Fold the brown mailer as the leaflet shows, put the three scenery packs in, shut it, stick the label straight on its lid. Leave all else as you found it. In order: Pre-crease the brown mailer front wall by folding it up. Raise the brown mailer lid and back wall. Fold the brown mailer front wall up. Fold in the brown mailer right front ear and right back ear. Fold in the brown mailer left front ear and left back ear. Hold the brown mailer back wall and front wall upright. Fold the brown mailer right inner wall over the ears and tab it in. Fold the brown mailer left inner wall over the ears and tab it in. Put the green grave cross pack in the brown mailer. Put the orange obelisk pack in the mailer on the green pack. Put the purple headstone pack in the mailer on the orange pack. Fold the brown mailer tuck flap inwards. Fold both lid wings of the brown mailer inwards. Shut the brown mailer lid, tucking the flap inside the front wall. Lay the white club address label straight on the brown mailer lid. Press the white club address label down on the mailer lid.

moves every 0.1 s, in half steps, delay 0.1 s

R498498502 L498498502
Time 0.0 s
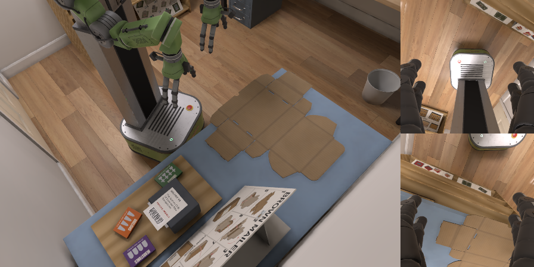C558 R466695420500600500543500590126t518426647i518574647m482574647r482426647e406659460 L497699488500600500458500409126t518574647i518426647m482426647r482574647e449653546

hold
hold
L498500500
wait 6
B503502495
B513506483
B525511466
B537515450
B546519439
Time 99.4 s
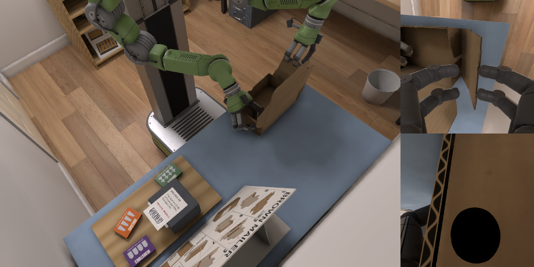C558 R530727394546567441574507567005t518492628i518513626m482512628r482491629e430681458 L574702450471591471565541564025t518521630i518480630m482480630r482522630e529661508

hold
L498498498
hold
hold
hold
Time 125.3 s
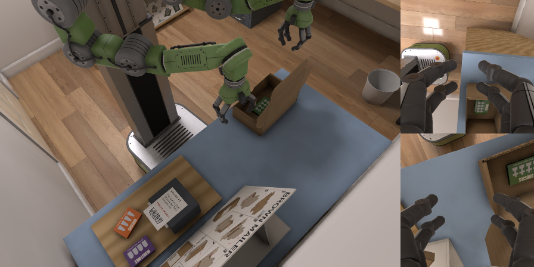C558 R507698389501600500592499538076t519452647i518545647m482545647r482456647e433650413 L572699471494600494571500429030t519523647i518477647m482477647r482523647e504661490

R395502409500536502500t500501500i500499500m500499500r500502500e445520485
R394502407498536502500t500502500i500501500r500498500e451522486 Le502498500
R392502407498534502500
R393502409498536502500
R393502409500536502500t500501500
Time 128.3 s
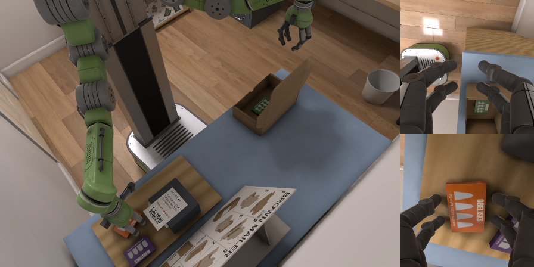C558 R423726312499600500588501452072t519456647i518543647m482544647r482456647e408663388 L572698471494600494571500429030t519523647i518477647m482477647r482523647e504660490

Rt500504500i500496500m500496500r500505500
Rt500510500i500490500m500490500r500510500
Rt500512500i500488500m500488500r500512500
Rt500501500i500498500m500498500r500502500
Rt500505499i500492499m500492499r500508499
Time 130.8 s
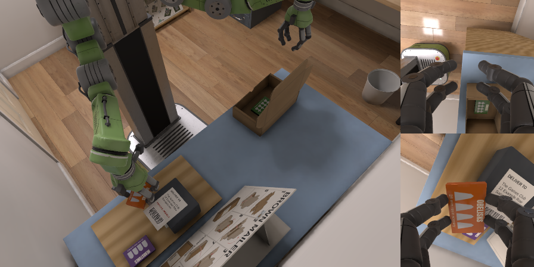C558 R444698331499600499598501479050t519467646i518532646m482533647r482467646e413652400 L572699471494600494571500429030t519523647i518477647m482477647r482523647e504660490

R597500589502460500500
R599502588502460500500
R599500588502460500500
R597500591502462498500
R597500591502460498500
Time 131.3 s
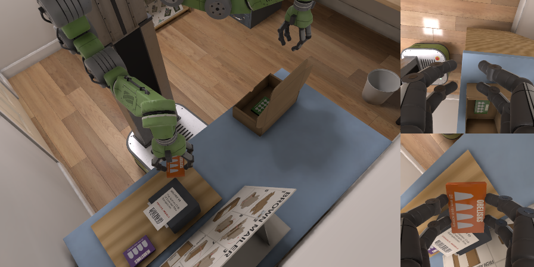C558 R472698356499600499599501517050t519467646i518532646m482533646r482467646e418652408 L572699471494600494571500429030t519523647i518477647m482477647r482523647e504660490

R597500589502460500500
R599500588502460500500
R598500586502462498500
R596500587502462498500
R597500589502464498500
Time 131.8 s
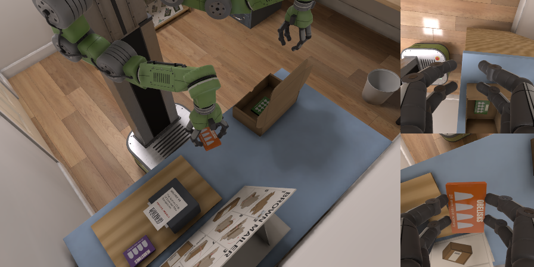C558 R495698376499600499588502547050t519467646i518532646m482533646r482467646e428650412 L572699471494600494571500429030t519523647i518477647m482477647r482523647e504660490

R597498589502472498500
R597498589502480498500
R598498586502484498500
R598500586502484498500
R596498587502484498500
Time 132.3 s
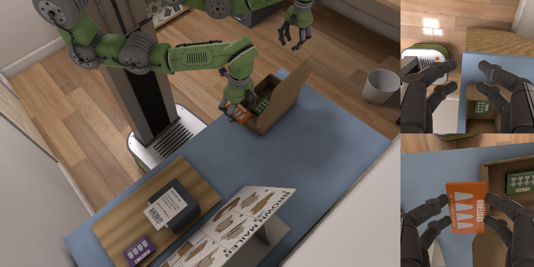C558 R520699399499600500577501563050t519467646i518532646m482533646r482467646e446646416 L572699471494600494571500429030t519523647i518477647m482477647r482523647e504660490

R596500587502486498500
R592514583500488498500
R585534579500492498500
R556570553
R524602522501498496500
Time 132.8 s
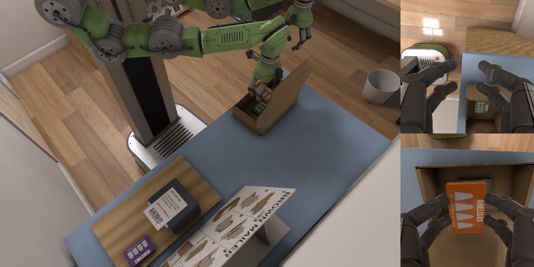C558 R542706419498600499571502570050t519467646i518532646m482533646r482467646e466641423 L572699471494600494571500429030t519523647i518477647m482477647r482523647e504660490

R500602502
R495572497
R495544497
R496528499t500507499i500489498m500489498r500511498
R498514500t500503499i500496499m500495499r500505499
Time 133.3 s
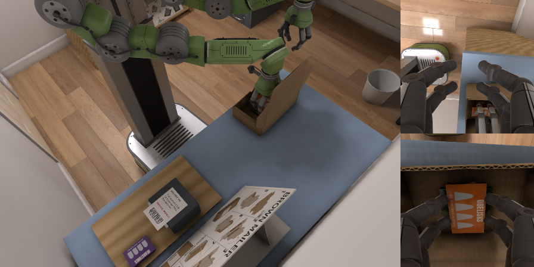C558 R543724420499600500571501570050t519467646i518532646m482533647r482467646e467648423 L572698471494600494571500429030t519523647i518477647m482477647r482523647e504660490

Rt500499500i500501500m500501500r500499500
Rt500499500i500501500r500499500
Rt500498500i500502500m500502500r500498500
Rt500498500i500502500m500502500r500498500
Rt500496500i500505500m500505500r500496500
Rt500493500i500508500m500508500r500493500
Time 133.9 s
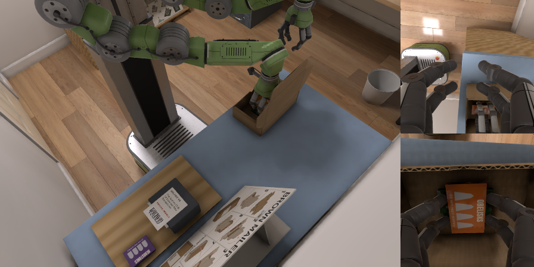C558 R543725420499600500571500570055t519464646i518535646m482535647r482464646e467648423 L572699471494600494571500429030t519523647i518477647m482477647r482523647e504660490

hold
hold
hold
hold
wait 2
R496446501t500499500i500501500m500501500r500498500
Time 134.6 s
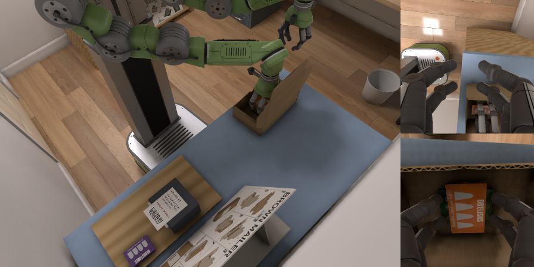C558 R543725420499600500571500570069t519457646i518543646m482543647r482458646e467648423 L572699471494600494571500429030t519523647i518477647m482477647r482523647e504660490

R491396497
R472380480500508498500
R446398459500518500500i500501500
R424426436500528502500
R411454420500534502500
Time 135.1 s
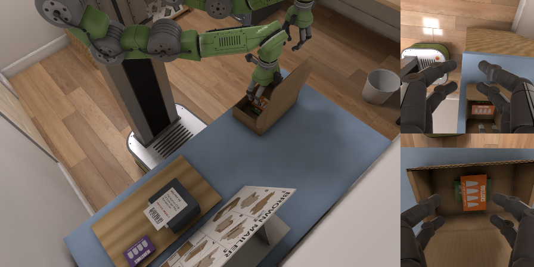C558 R534700412501600500578499562071t519456646i518544646m482543647r482456646e456643420 L572699471494600494571500429030t519523647i518477647m482477647r482523647e504660490

R409480408501538504500
R412490404500540502500
R414496401500542502500
R413498399498542502500
R413500399498542502500e454520471 Le502498500
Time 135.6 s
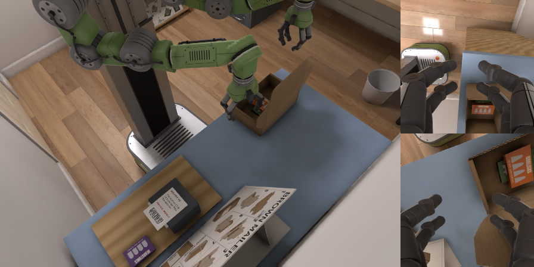C558 R514698390501600500594499534071t519456646i518544646m482543647r482456646e439644413 L572699471494600494571500429030t519523647i518477647m482477647r482523647e504660490

R413500399500542502500
R413500399500542502500
R415500399498542500500
R413502399498540500500
R413500399498540500500
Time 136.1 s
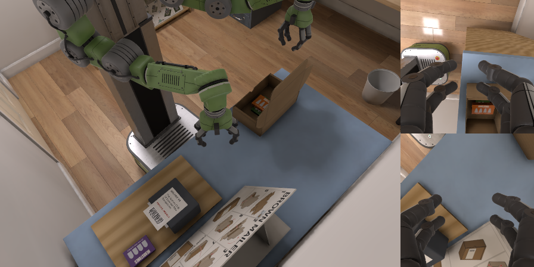C558 R491698361501600500600499494071t519456646i518544646m482543647r482456646e429647406 L572699471494600494571500429030t519523647i518477647m482477647r482523647e504660490

R416500401500540502500
R416502401500542502500
R416502401498542500500
R416502401498540500500
R418500403498540500500
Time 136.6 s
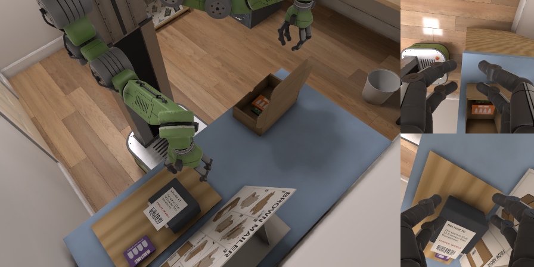C558 R472699337500600501592500461071t519456646i518544646m482543647r482456646e423645396 L572699471494600494571500429030t519523647i518477647m482477647r482523647e504660490

R416500401498540500500
R416502401498540500500
R418504401498540500500
R418506403498534500500
R418510401498526500500
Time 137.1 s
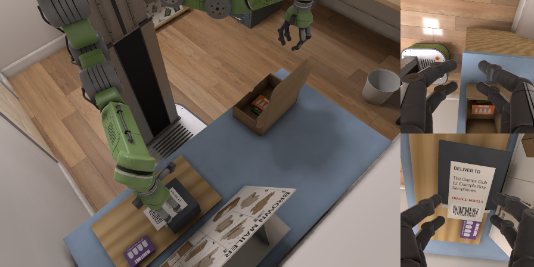C558 R450699311500600501572500431071t519456646i518544646m482543647r482456646e419642379 L572698471494600494571500429030t519523647i518477647m482477647r482523647e504660490

R418514403498518500500
R425516410496512501500
R452510443496508501500
R482502479
hold
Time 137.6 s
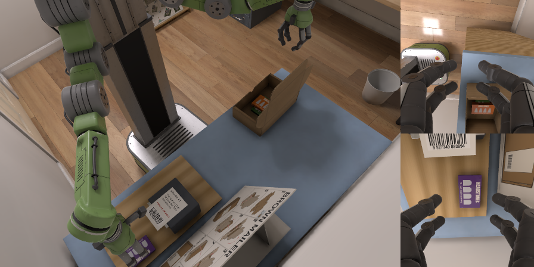C558 R433703290500600501562500422071t519456646i518544646m482543647r482456646e415639365 L571698471494600494571500429030t519523647i518477647m482477647r482523647e504660490

hold
hold
hold
hold
R502500502
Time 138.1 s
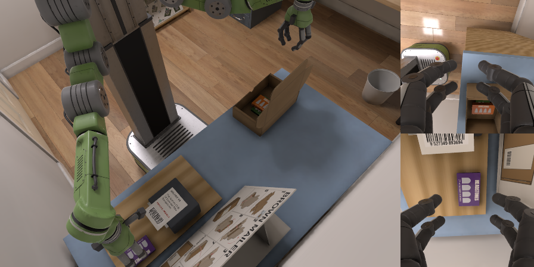C558 R434703290500600500563500422071t519456646i518544646m482543647r482456646e415639366 L572698471494600494571500429030t519523647i518477647m482477647r482523647e504660490

hold
hold
hold
R502538500500498500500
R502578498
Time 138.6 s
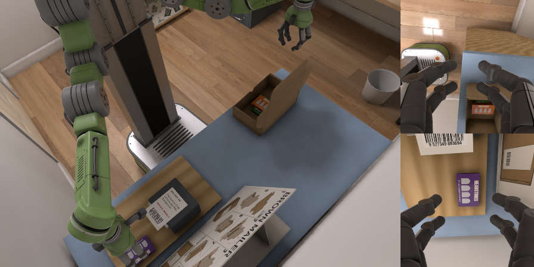C558 R434703290500600499563500422071t519456646i518544646m482543647r482456646e416640365 L572698471494600494571500429030t519523647i518477647m482477647r482523647e504660490

R502600500500498500500
R502592498
R500566500
R498538502
R498514502e500524502 Le502498500
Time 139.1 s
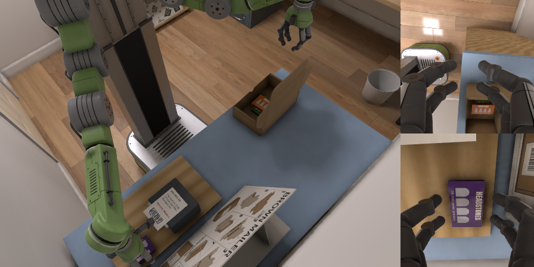C558 R435725289500600500564500423071t519456646i518544646m482543647r482456646e416647363 L572698471494600494571500429030t519523647i518477647m482477647r482523647e504660490

hold
hold
Rt500503500i500497500m500497500r500503500
Rt500509500i500491500m500492500r500509500
Rt500512500i500488500m500488500r500512500
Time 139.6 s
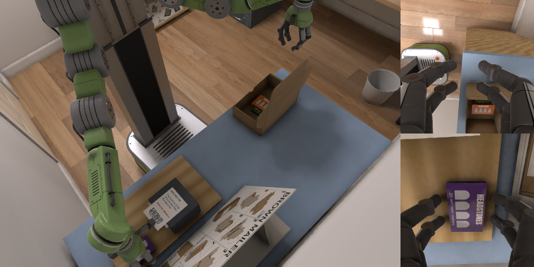C558 R435726289500600500564500423069t519458646i518543646m482542647r482457646e416650364 L572698471494600494571500429030t519523647i518477647m482477647r482523647e504660490

Rt500504500i500497500m500497500r500503500
Rt500504499i500493499m500493499r500507499
Rt500507499i500488498m500489498r500511498
R498496502t500510498i500485497m500485497r500515497
R500486502i500487498m500487498r500513498
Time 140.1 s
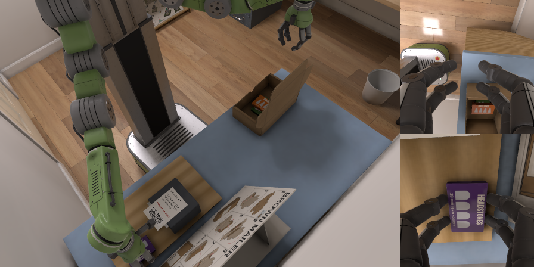C558 R435726289500600500564500423050t519467646i518533646m482533646r482466646e416650364 L572698471494600494571500429030t519523647i518477647m482477647r482523647e503660490

R500472502r500513498
R499450504
R499428504
R498412502
R500410502
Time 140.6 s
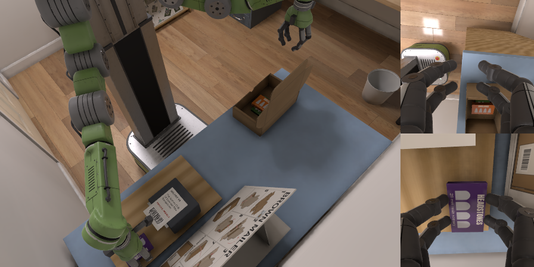C558 R435714289500600499564499423050t519467646i518533646m482533646r482467646e416645365 L572698471494600494571500429030t519523647i518477647m482477647r482523647e503660490

R498442502
R498476502
hold
hold
hold
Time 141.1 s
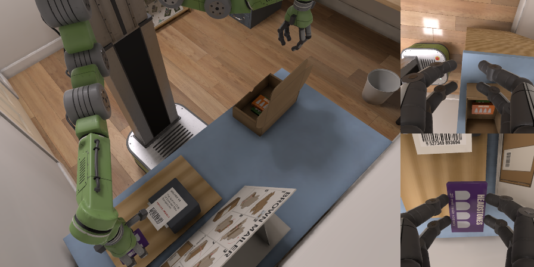C558 R435704289500600500564500423050t519467646i518533646m482533646r482467646e416641365 L572698471494600494571500429030t519523647i518477647m482477647r482523647e504660490

hold
hold
R499498504
hold
R498498502
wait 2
R529476540500482500500
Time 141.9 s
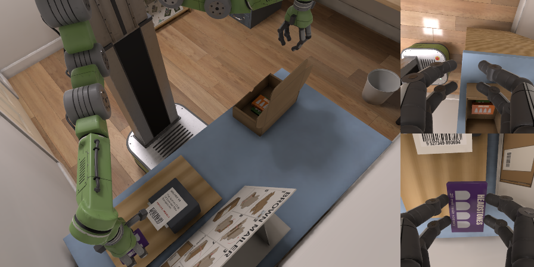C558 R435704290500600500564500423050t519467646i518533646m482533646r482467646e416641365 L572698471494600494571500429030t519523647i518477647m482477647r482523647e504660490

R562456578500464500500
R583460603500454500500e525516575 Le502498500
R586476607500452500500e525520571
R586490607502450500500e524518567
R585498605502448500500e523514563
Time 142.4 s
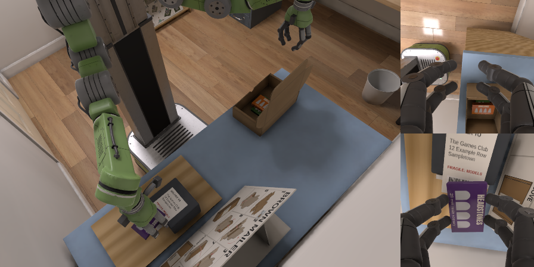C558 R452697310500600498586499448050t519467646i518533646m482533646r482467646e421645383 L572698471494600494571500429030t519523647i518477647m482477647r482523647e503660490

R585502605502450502500e522514559
R585500605502450500500e521512553
R588498606502450500500e521508549
R586498607502450500500e522506545
R586500607502450500500e523504541
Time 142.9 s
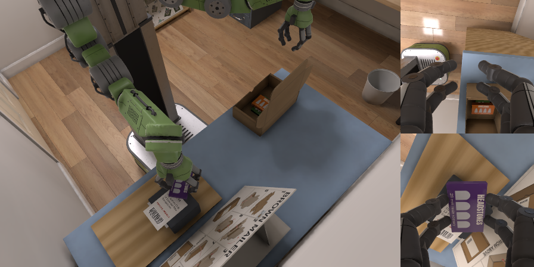C558 R474697337500600499600500490050t519467646i518533646m482533646r482467646e426648398 L572698471494600494571500429030t519523647i518477647m482477647r482523647e503660490

R584500607502450500500e525502536
R583500605502450500500e528502532
R583500605502450500500e531502529
R583500605502452500500e535500528
R583498605502454500500e541498525
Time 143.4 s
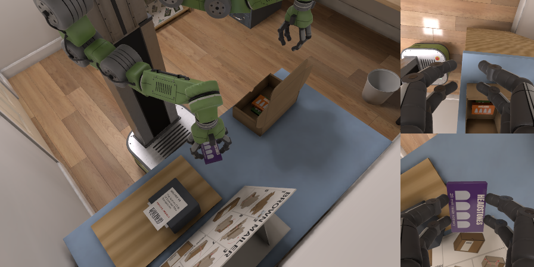C558 R496698365499600499594501535050t519467646i518533646m482533646r482467646e433649407 L572699471494600494571500429030t519523647i518477647m482477647r482523647e503660490

R583498605502462498500e545498525 Le502498500
R583498603502474498500
R583498603502480498500
R583498603502482500500
R583498603502482498500
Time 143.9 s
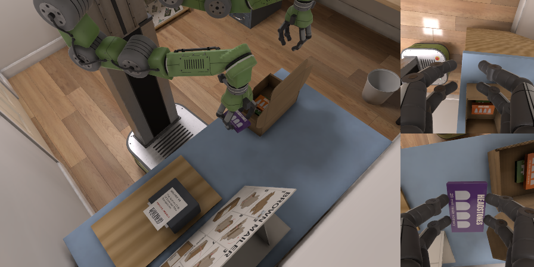C558 R518698392499600499581501559050t519467646i518533646m482533646r482467646e446646414 L572698471494600494571500429030t519523647i518477647m482477647r482523647e503659490

R583500601502482498500
R583506601502484498500
R579518594500486498500
R558558567
R534592535
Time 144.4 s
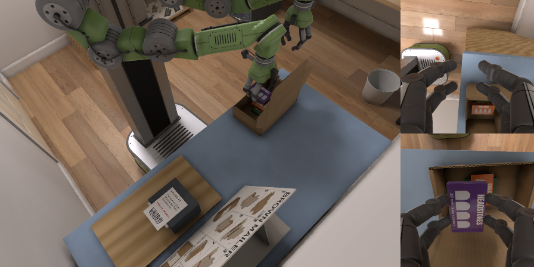C558 R539701418499600499571501570050t519467646i518533646m482533646r482467646e464642423 L572699471494600494571500429030t519523647i518477647m482477647r482523647e503659490

R512590510
R500564500
R495540497
R495526497t500506499i500491498m500491498r500510498
Rt500502500i500497500m500497500r500503500
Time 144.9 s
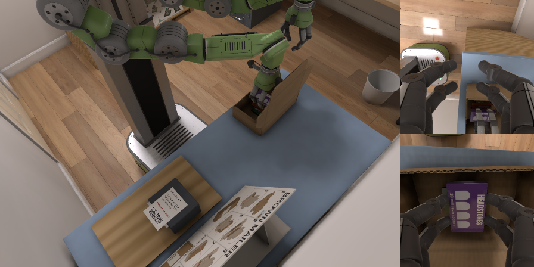C558 R542719421499600500571501570050t519467646i518533646m482533646r482467646e465648424 L572699471494600494571500429030t519523647i518477647m482477647r482523647e503659490

R498502500t500499500i500501500m500501500r500499500
Rt500499500i500501500m500501500r500499500
Rt500498500i500502500m500502500r500498500
Rt500498500i500502500m500502500r500498500
Rt500494500i500505500m500506500r500494500
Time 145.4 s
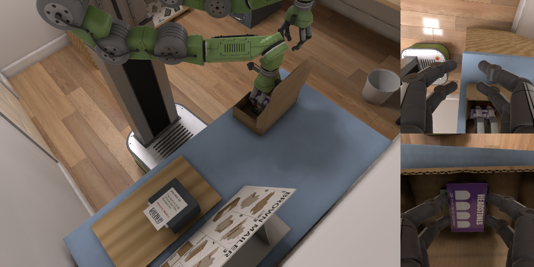C558 R542720421500600500571500570054t519465646i518535646m482535646r482465646e465648424 L572699471494600494571500429030t519523647i518477647m482477647r482523647e503659490

Rt500493500i500507500m500508500r500493500
hold
Rt500497500
hold
hold
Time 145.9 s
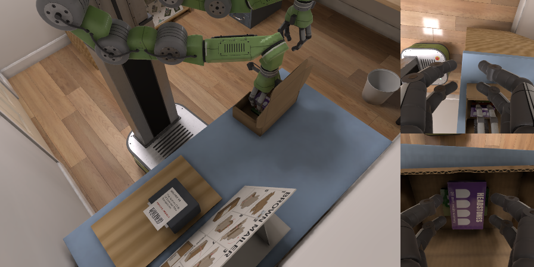C558 R542720421500600500571500570069t519458646i518542646m482543646r482458646e465648424 L572699471494600494571500429030t519523647i518477647m482477647r482523647e503659490

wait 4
R495498497
hold
hold
hold
R496448501
R494398503500494500500t500503500i500497500m500497500r500503500e496466501
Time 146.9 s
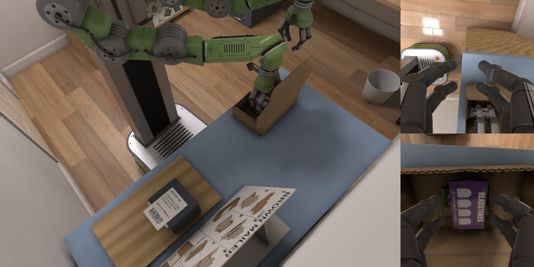C558 R542719420500600500571501570069t519458646i518542646m482543646r482458646e465647424 L572699471494600494571500429030t519523647i518477647m482477647r482523647e503659490

R490372510497470496500t500509500i500491500m500491500r500509500e489468506
R482374515493444495500t500512500i500488500m500488500r500512500
R479374518489428496500t500512500i500488500m500488500r500512500
R481382518487428496500t500511500i500488500m500488500r500512500
R486424511492454499500t500510500i500489500m500488500r500511500
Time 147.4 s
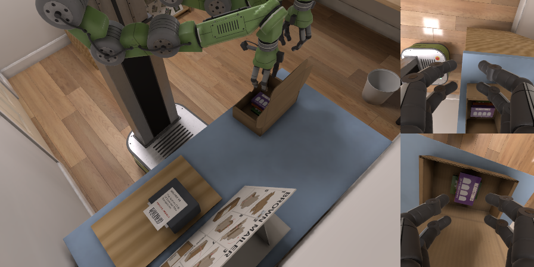C558 R539685424506600494533504594041t519472646i518529646m482529647r482471646e460640427 L572699471494600494571500429030t519523647i518477647m482477647r482523647e503659490

R492470503t500503499i500495499m500495499r500505499
R496496499500496502500t500501500i500499500m500499500r500501500
Ri500499500m500499500r500500501
Rt500504500i500494499m500494499r500505499
Rt500501500i500498500m500498500r500502500
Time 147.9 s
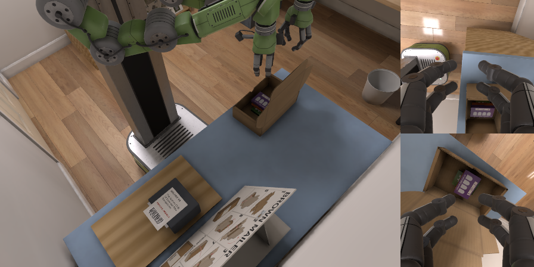C558 R539681424506600494525505597031t519476646i518523646m482524646r482476647e459638427 L572699471494600494571500429030t519523647i518477647m482477647r482523647e503659490

Rt500501500i500498500m500498500r500503500 B500501500
Rt500504499i500494499m500494499r500507499 B499507500
R498498500t500501500i500499500m500499500r500501500 B497517500
Rt500504499i500494498m500494498r500506498 B494529499
Rt500499501i500503501m500503501r500497501 B492539499
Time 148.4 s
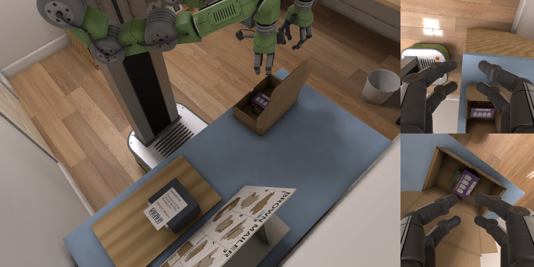C558 R540681426506600494525504597021t519480646i518518646m482518646r482482646e463638432 L574698474494600494571500429030t519523647i518477647m482477647r482523647e507659495

Rr500497501 B490547499
Rt500498501 B490552499
B489553499
B490552499
Ri500501500 B490548499
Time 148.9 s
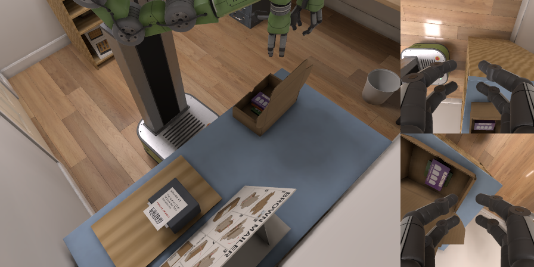C558 R555681449506600493525505597025t519479646i518520646m482520646r482480646e478638454 L589699497494600493571500429030t519523647i518477647m482477647r482523647e522659517

B492542499
B494533499
B496522500
B498510500
R493498495
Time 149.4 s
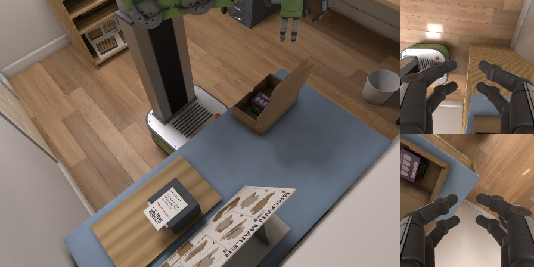C558 R566681464506600493525505597026t519479647i518521646m482520646r482480646e486638467 L599699511493600493570500429030t519523647i518477647m482477647r482523647e530659529

hold
hold
hold
hold
hold
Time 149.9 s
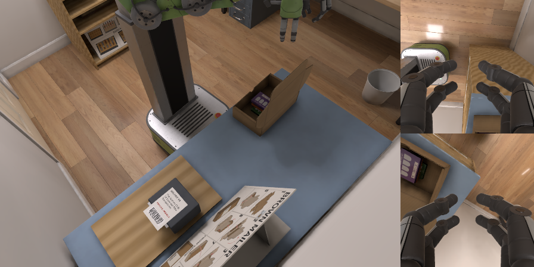C558 R565681463506600494526505597026t519479647i518521646m482520646r482480646e486638467 L598698510494600494570500429030t519523647i518477647m482477647r482523647e530659529

hold
hold
hold
hold
R484480464493474497500 L475498460493500507500
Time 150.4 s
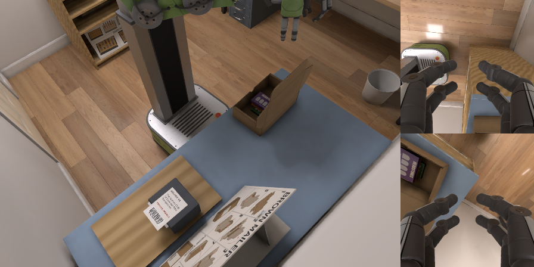C558 R565681463506600494525505597026t519479647i518521646m482520646r482480646e486638467 L598698510494600494570500429030t519523647i518477647m482477647r482523647e530659529

R471462426485448495500 L454498421486500515500
R463452405481434495500 L440496399483500517500
R461454403481434497500 L439494397483500517500
R463456405480436500500 L439496397483500517500
R467460404478438500500 L442498399483500517500
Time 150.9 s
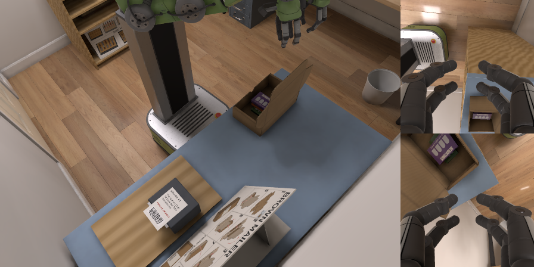C558 R558671443515598486479517596026t519479647i518521646m482520646r482480646e479643460 L587698489482597482570500429030t519523647i518477647m482477647r482523647e527655525

R475464401480448500500 L442498401481500518500
R478470398484460501500e498510478 L444496400481498518500e497486480
R482474396486468502500e503500457 L442498399481498520500
R482478396486470502500e500498455 L442498399481500518500
R483496405488474502500e501512459 L438506401483500517500e502510486
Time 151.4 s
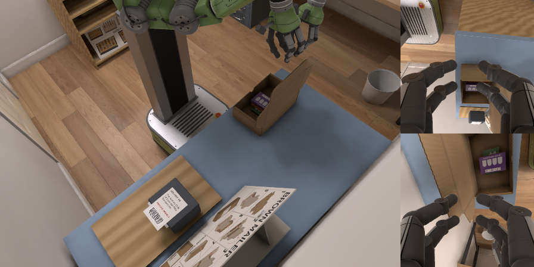C558 R553663417521595479443530577026t519479647i518521646m482520646r482480646e477644449 L572698462467589468571501429030t519523647i518477647m482477647r482523647e526654519

R486508421490478500500 L438512403484500515500
R490510455492488499500 L434534414490500510500
R493502485496496499500 L437550430
L457538461
hold
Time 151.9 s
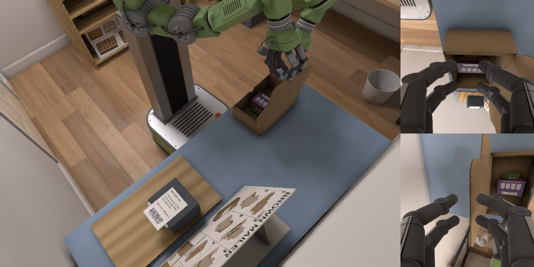C558 R551664403524594476434534567026t519479647i518521646m482520646r482480646e477647444 L556705440459582461570501429030t519523647i518477647m482477647r482523647e523659514

L498500500
hold
hold
R498500500
R498500502 L498498500
